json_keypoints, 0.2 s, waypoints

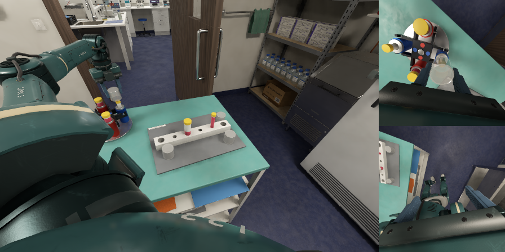R 310 -168 555, 0 0 -100, 0 -100 0, 110. L 312 734 187, 1 1 -100, 99 -13 1, 49. Base. Head 42 43. Camera 91 56 549, 54 49 -68, 67 -74 0
{"right": {"points": [309.8, -168.0, 675.0, 309.6, -102.9, 555.1, 309.7, -232.9, 555.0]}, "left": {"points": [311.4, 733.4, 307.2, 346.5, 729.7, 187.4, 277.9, 738.9, 187.0]}, "base": [0.0, 0.0, 0.000], "head": [0.734, 0.750]}

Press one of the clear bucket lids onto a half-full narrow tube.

{"right": {"points": [309.9, -167.9, 675.0, 309.7, -102.9, 555.0, 309.7, -232.9, 554.9]}, "left": {"points": [312.1, 731.9, 292.7, 341.8, 729.0, 172.9, 283.9, 736.7, 172.6]}, "base": [0.1, 0.0, 0.000], "head": [0.732, 0.750]}
